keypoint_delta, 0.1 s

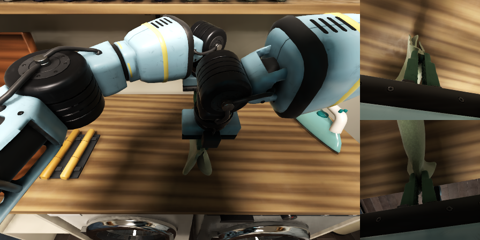R 59 313 252, -1 97 24, 100 1 0, 8. L 64 309 425, 1 99 14, 100 -1 2, 8. Base. Head 0 42. Camera 503, 0 67 74, 100 0 0

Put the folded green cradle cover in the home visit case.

R500500499505499501496500501 L500500500496499499505499499 B501529500 E500500
